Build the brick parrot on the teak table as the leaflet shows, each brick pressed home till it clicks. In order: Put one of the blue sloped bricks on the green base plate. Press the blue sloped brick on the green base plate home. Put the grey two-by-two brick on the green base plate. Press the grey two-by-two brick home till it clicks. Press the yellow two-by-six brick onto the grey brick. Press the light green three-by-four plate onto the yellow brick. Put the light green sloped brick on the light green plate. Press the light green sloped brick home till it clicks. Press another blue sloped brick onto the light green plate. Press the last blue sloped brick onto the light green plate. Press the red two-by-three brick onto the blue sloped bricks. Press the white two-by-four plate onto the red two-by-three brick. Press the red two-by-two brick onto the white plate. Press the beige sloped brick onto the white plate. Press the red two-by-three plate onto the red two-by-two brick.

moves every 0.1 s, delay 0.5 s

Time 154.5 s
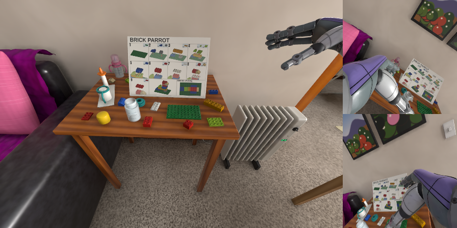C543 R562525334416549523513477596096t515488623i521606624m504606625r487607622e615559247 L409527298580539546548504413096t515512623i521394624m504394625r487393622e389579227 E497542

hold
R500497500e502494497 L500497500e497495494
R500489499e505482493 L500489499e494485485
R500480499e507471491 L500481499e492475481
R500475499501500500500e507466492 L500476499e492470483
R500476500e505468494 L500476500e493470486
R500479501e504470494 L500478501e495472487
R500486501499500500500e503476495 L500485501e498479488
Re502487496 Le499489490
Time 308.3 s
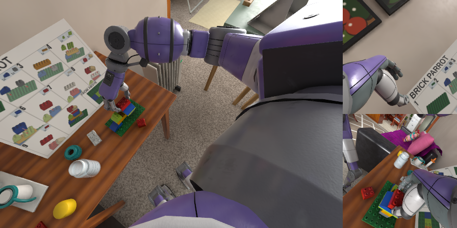C566 R449611310500600499444500417041t515519624i523575625m505575625r490543555e533563329 L362552278455582535548555432049t515486624i524421625m507421625r490460566e396552173 E460566

hold
R501511501
R501506501
R501500501
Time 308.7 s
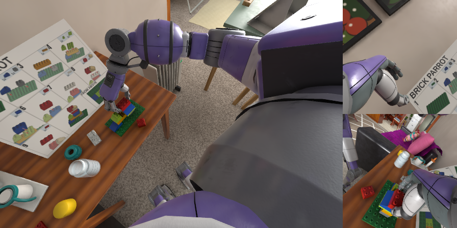C566 R449612311499600500444499417041t515518624i523574625m505574624r490543555e533564329 L362552278455582535548555432049t515486624i524421625m507421625r490460566e395552174 E460566

R501499501
hold
hold
hold
Rt503535490i499483496m500484495
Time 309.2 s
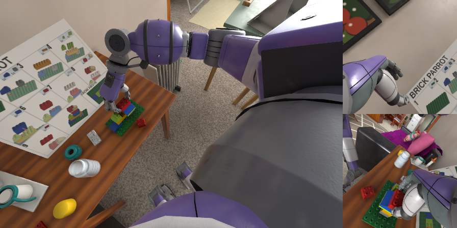C566 R449612310500600500444500417041t515518624i523574625m505574624r490543555e533564329 L362552278455582535548555432049t515486624i524421625m507421625r490460566e396552173 E460566

Rt501512498i500494499m500494499
R500499500t500499500i500501500m500501500
Rt500499500i500501500
Rt500499500i500502500m500502500
Rt500499500i500502500m500502500
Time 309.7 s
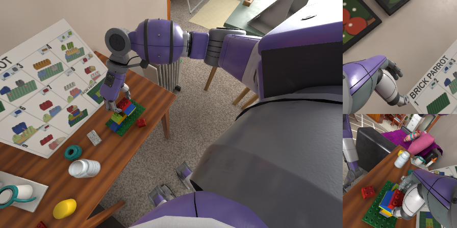C566 R450612310500600500444500417041t515518624i523574625m506574625r490543555e533564329 L362552278455582535548555432049t515486624i524421625m507421625r490460566e395552173 E460566

Rt500495499i500506500m500506500r500499502
Rt500492499i500509500m500508500r500499505
Rt500495500i500506500m500506500r500497506
Rt500499500i500502500m501502500r500498506
Rt500501501r500499505
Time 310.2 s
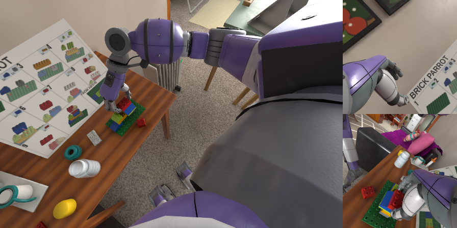C566 R450612310500600500444500417047t515515624i523576625m506576625r490543555e533564329 L362552278455582535548555432049t515486624i524421625m507421625r490460566e395552173 E460566

Rr500500504
Rt500501500
Rt500501500
R500498500r500500501
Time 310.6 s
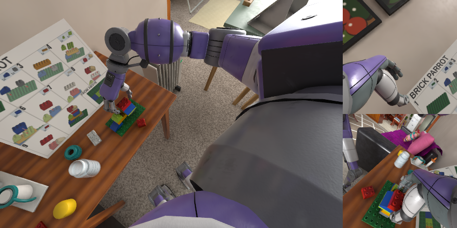C566 R450612310500600500444500417061t515508624i523584625m506584625r490541561e533564329 L362552278455582535548555432049t515486624i524421625m507421625r490460566e396552173 E460566

R500493500
R500488500
R500485500
R500485500
R500491500
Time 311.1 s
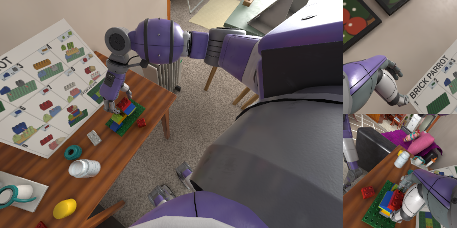C566 R450612310500600500444500417058t515510624i523583625m507583625r490540565e533564329 L362552278455582535548555432049t515486624i524421625m507421625r490460566e396552173 E460566

hold
hold
hold
Rt500498501i499503501m499495499
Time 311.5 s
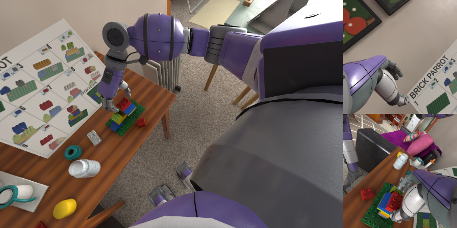C566 R450606310500600500444500417058t515510624i523583625m507583625r490540566e533562330 L362552278455582535548555432049t515486624i524421625m507421625r490460566e396552173 E460566

Rt500491501i497511501m498479490
Rt500483500i494518500m499467472
Rt500481498i494518498m500468458
Ri495511498m502483464
Rm501494478
hold
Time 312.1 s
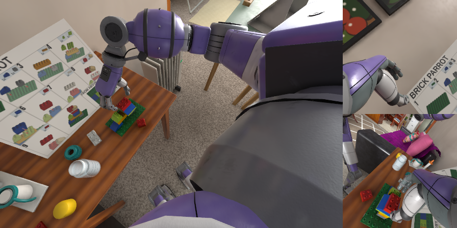C566 R450605310500600500444500417059t515510624i523584625m506582625r490540566e533562330 L362552278455582535548555432049t515486624i524421625m507421625r490460566e396552173 E460566

Rt500499500m500499496
hold
hold
R500488500t500508501i499497501
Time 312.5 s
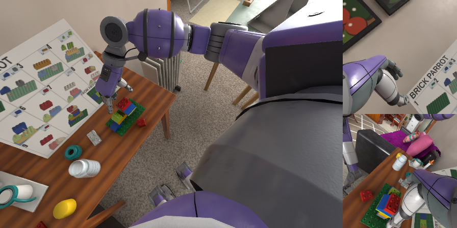C566 R450605310500600500444500417070t515490624i517605624m506545584r490540566e533562330 L362552278455582535548555432049t515486624i524421625m507421625r490460566e396552173 E460566

R498479498501500502500t500512501i499491501
R489481489504502508500t500514501i499488501
R479490478506504513500i500489498
R471503468506505517500i500490491
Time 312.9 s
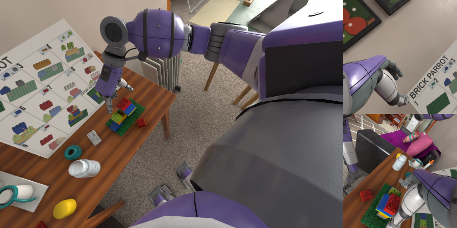C566 R450605310500600500444500417071t515488623i516604624m506544575r490540566e533562330 L362552278455582535548555432049t515486624i524421625m507421625r490460566e396552173 E460566

R467514464505505517500i501488484e494520488
R466519464501504513500t500500497i501489484
R464521464498504508500t500504494i500497493
R464524467495505498500t501510486i501497497
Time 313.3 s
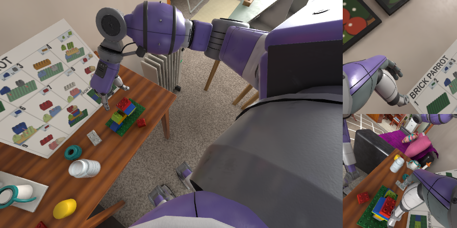C566 R447599309495600502443499418057t515498624i515595626m506544575r490540566e533560331 L362552278455582535548555432049t515486624i524421625m507421625r490460566e395552173 E460566

R467526470493505489500t501511484
R474529478494504484500t501509488i500501500
R483529487496504483500t499505500i501493498m500500499r500500499
R492526494497504487500t499498500i500499500m501500500r500501500
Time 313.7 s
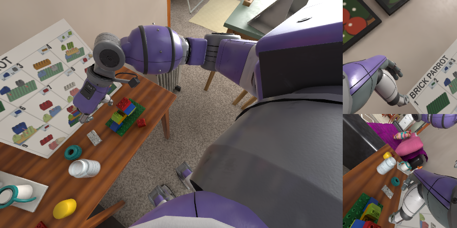C566 R433603295474596509439491422043t515504624i516579611m506544575r490540566e529568326 L362552278455582535548555432049t515486624i524421625m507421625r490460566e395552173 E460566

R497521498498502493500t500501498i500499499r500501500
R500512500500501497500t501509494i501495498m500500498r500500498
Rt500499498i500501500m499500500r500499500
Rt500501499i500499500
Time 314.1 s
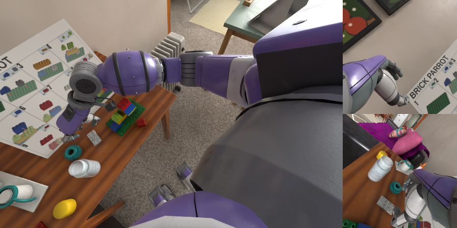C566 R420614282487599502432493427029t516516609i516577608m506544575r490540566e512573317 L362552278455582535548555432049t515486624i524421625m507421625r490460566e396552174 E460566

Rt500497500i499504501m500500501
R500502501
R500510501t500499500
R501519500
